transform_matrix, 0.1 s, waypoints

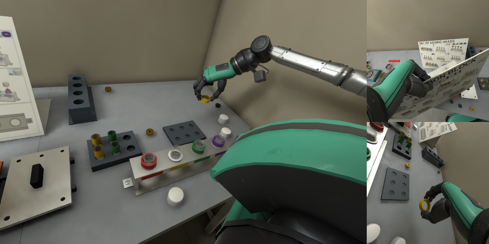R 364 -541 113, 13 -12 -98, 80 60 3, 30, tips 15 24 124, 23 69 125, 6 69 125, -10 43 56, -22 42 50. L 490 178 448, -11 -33 -94, -99 -8 14, 0, tips 15 -37 124, 21 -48 125, 4 -49 123, -13 -47 121, -28 -49 109. Base. Head -52 32. Camera 158 -71 391, 39 -67 -63, -77 -62 18
right matrix: -0.589 0.797 0.132 0.364 0.788 0.603 -0.122 -0.541 -0.177 0.032 -0.984 0.113; gripper: 0.030; thumb: 0.015 0.024 0.124; index: 0.023 0.069 0.125; middle: 0.006 0.069 0.125; ring: -0.010 0.043 0.056; little: -0.022 0.042 0.050
left matrix: 0.122 -0.986 -0.110 0.490 -0.941 -0.079 -0.329 0.178 0.316 0.143 -0.938 0.448; gripper: 0.000; thumb: 0.015 -0.037 0.124; index: 0.021 -0.048 0.125; middle: 0.004 -0.049 0.123; ring: -0.013 -0.047 0.121; little: -0.028 -0.049 0.109
base: 0.000 0.000 0.000
head: -0.906 0.552

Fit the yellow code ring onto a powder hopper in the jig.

right matrix: -0.771 0.619 0.152 0.346 0.615 0.785 -0.079 -0.489 -0.168 0.032 -0.985 0.114; gripper: 0.016; thumb: 0.015 0.037 0.121; index: 0.023 0.063 0.124; middle: 0.006 0.063 0.124; little: -0.021 0.042 0.051
left matrix: 0.128 -0.986 -0.109 0.490 -0.941 -0.086 -0.327 0.179 0.313 0.145 -0.939 0.448; gripper: 0.001; thumb: 0.020 -0.075 0.103; index: 0.018 -0.016 0.105; middle: 0.004 -0.044 0.121; ring: -0.012 -0.041 0.118
head: -0.902 0.552
